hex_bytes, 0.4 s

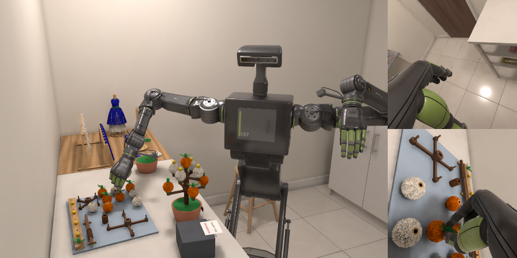R -326 658 1264, -34 94 -2, -11 -7 -99, 1, tips 13 34 124, 16 54 126, 6 45 63, -10 43 56, -22 42 51. L 502 391 1038, 0 100 0, 32 0 95, 96, tips 15 12 123, 21 -106 124, 4 -106 125, -13 -107 122, -28 -104 102. Base. Camera 721, 0 29 96, 100 1 0

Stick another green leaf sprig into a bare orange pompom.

7D398B6F67FC7EF83CC1C80A76780F7F18D97FF8007F38468027ED8467FA7F18378038047FE800800800000800800800800800800800800800800800800800800800800800800
